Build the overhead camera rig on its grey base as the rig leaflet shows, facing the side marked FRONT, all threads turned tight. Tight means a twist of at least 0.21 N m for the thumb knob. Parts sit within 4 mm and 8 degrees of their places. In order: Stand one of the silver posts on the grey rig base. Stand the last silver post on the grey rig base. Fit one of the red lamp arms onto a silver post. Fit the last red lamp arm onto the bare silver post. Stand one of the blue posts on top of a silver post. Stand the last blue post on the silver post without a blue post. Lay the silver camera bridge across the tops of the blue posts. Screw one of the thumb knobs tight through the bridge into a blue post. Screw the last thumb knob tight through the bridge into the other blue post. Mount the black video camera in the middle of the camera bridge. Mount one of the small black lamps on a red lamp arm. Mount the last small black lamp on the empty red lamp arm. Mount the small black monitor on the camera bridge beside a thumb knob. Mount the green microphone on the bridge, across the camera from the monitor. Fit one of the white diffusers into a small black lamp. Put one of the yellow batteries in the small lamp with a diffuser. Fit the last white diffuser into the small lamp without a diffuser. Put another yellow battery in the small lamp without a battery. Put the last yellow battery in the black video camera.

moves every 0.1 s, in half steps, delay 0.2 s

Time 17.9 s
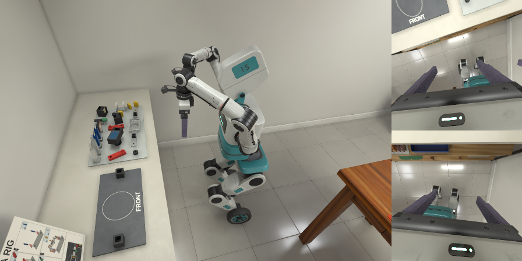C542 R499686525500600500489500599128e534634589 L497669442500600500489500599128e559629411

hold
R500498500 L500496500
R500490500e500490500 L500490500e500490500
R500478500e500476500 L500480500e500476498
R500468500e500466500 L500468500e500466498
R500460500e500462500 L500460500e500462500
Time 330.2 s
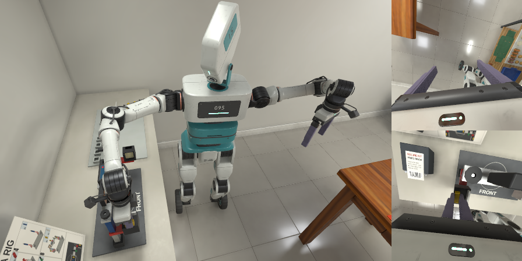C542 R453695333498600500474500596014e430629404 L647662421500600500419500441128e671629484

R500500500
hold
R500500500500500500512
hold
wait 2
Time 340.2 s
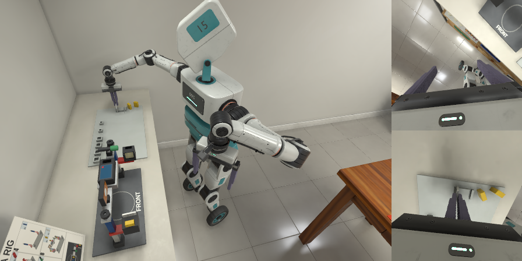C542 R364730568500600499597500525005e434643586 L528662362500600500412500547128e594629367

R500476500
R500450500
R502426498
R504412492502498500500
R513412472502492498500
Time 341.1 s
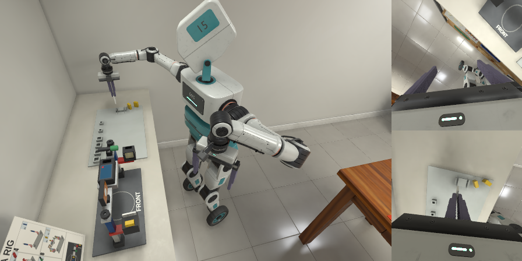C542 R367704559499600500594501534005e437640589 L528662362500600500412500547128e594629367

R552474382500464498500
R554476382500464498500
R552474384498464498500
R552476384498464498500e472468453
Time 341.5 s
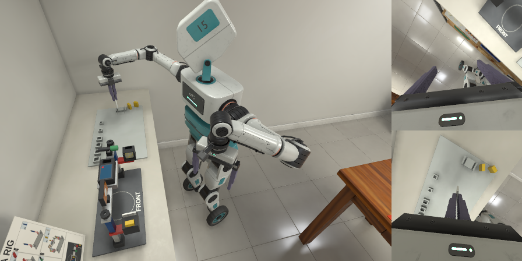C542 R379697534499600501582500558005e435636586 L528662362500600500412500547128e594629367

R552476382498464500500e470464443
R552474382500464500500e470466437
R552474384500464500500e472466429
R552474384498464500500e475466423
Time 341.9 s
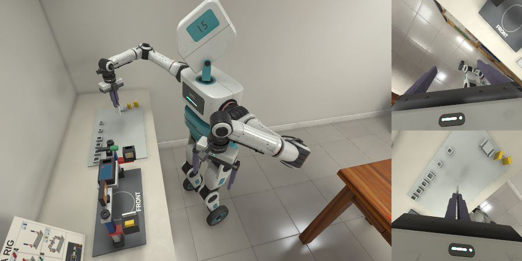C542 R390691508499600501562500578005e429629575 L528662362500600500412500547128e594629367

R552474384498464498500e479466415
R552474384498464498500
R550476384498466500500
R550476384498466502500
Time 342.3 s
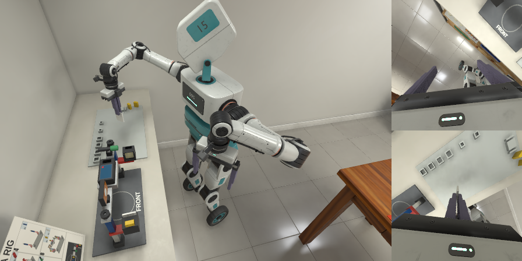C542 R402686483499600501538500592005e423621557 L528662362500600500412500547128e594629367

R552474384498464500500
R552474384498464500500e510480392
R550474384498464500500e520480389
R550472384498464502500
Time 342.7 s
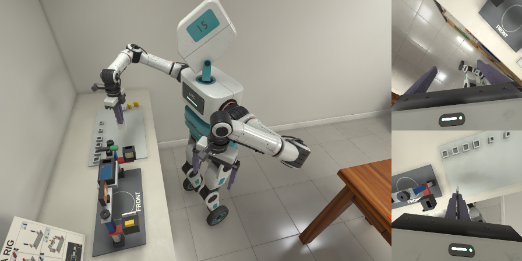C542 R414680457499600500512500599005e421617534 L528662362500600500412500547128e594629367

R550476388498466502500
R545478400498470502500
R535484421498476500500
R522496447498484500500
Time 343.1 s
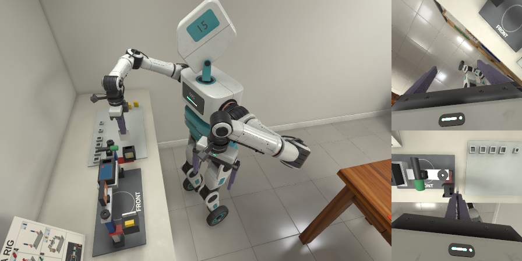C542 R425674432499600500485500599005e427614509 L528662362500600500412500547128e594629367

R511508472498490500500
R504512488
R500510498
R500508500
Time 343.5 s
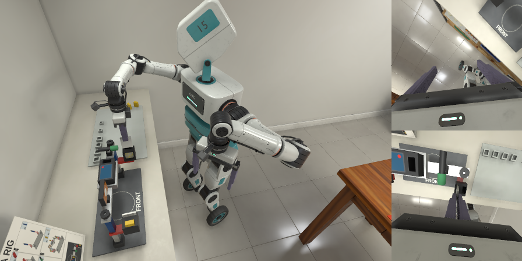C542 R430674421499600499474500596005e433615497 L528662362500600500412500547128e594629367

R498506500
hold
hold
hold
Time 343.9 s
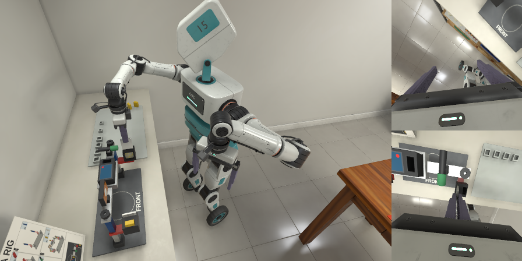C542 R429676421499600499474501597005e433616497 L528662362500600500412500547128e594629367

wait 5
R500516498502500500500
R500528498
R500526498
R500520500
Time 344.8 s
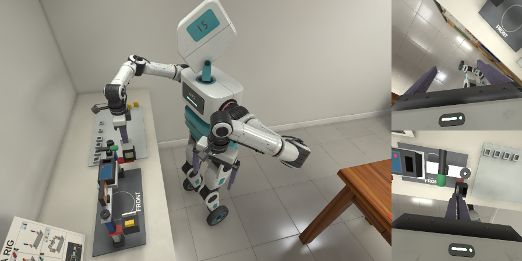C542 R429678421499600500474500597005e433617496 L528662362500600500412500547128e594629367

R500516500
R500514500
R498514500
R498512500
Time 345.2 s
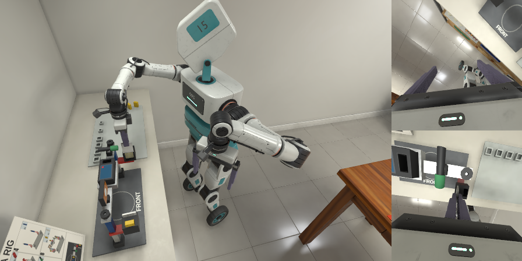C542 R429682421499600500474500597005e432619496 L528662362500600500412500547128e594629367

R500508500
hold
hold
hold
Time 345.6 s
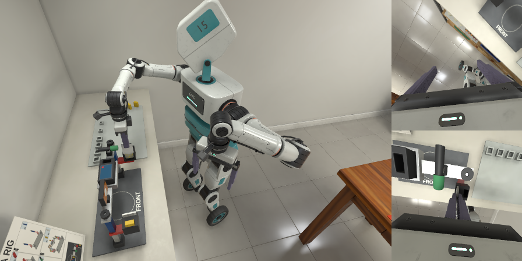C542 R429685421499600500474500597005e431620496 L528662362500600500412500547128e594629367

R500516500
R500532500
R500540500
R498540500e496512498
R500534500
